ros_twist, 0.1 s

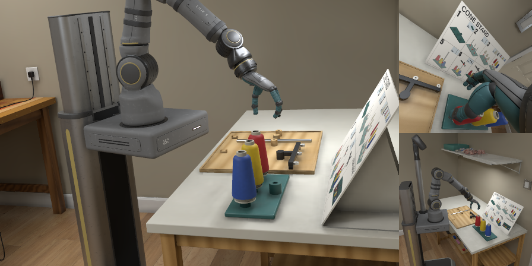R 445 78 936, -1 0 -100, 99 -15 -1, 59, tips 12 3 105, 17 75 105, 3 75 105. Base. Camera 1057 -1073 1246, -57 78 -26, 82 57 -9

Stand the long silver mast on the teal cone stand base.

twist: {linear: {x: -0.023, y: 0.143, z: -0.028}, angular: {x: 0.00, y: -0.02, z: -0.70}}
gripper: {position: 0.058}
thumb: {thumb_x: 0.000, thumb_y: 0.000, thumb_z: 0.000}
index: {index_x: 0.000, index_y: 0.000, index_z: 0.000}
middle: {middle_x: 0.000, middle_y: 0.000, middle_z: 0.000}
cmd_vel: {linear: {x: 0.000, y: 0.000}, angular: {z: 0.00}}
